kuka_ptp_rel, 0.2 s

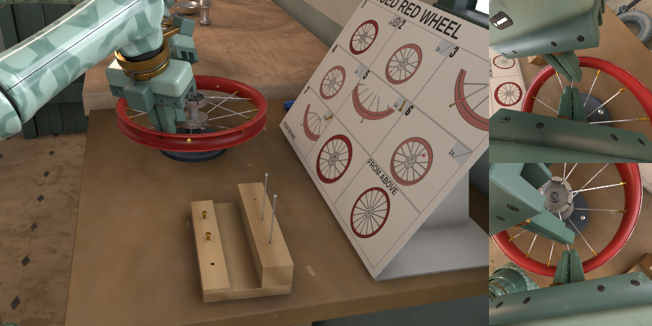R joints 91 -4 -67 71 -140 106 133, 537 132 76, 4 34 -94, 99 -11 0, 3. L joints 84 59 -69 119 -121 70 108, 541 168 81, 40 -49 -77, -81 21 -55, 0. Torso joints 224. Base. Camera 806 -490 406, -19 84 -50, 97 24 3

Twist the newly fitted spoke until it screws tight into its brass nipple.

R: PTP_REL {A1 0.03, A2 -0.03, A3 0.00, A4 -0.08, A5 0.02, A6 0.00, A7 -0.04}
R: GRIP(0.0)
L: PTP_REL {A1 -3.58, A2 2.61, A3 0.95, A4 3.38, A5 -3.82, A6 -7.75, A7 1.49}
L: GRIP(10.3)
